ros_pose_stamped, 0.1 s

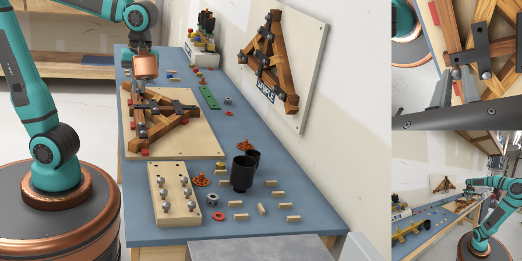R 300 -208 106, 0 0 -100, 98 -22 0, 16. Base. Camera -61 -1352 560, 41 80 -44, 91 -40 10
pose: {position: {x: 0.3001, y: -0.2077, z: 0.1059}, orientation: {x: 0.781, y: 0.625, z: -0.001, w: 0.000}}
gripper: {position: 0.0165}
base: {forward: 0.0000, left: 0.0000, turn_left: 0.000}

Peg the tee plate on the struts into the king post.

pose: {position: {x: 0.3009, y: -0.2048, z: 0.0945}, orientation: {x: 0.780, y: 0.625, z: 0.001, w: -0.001}}
gripper: {position: 0.0002}
base: {forward: 0.0000, left: 0.0001, turn_left: 0.000}
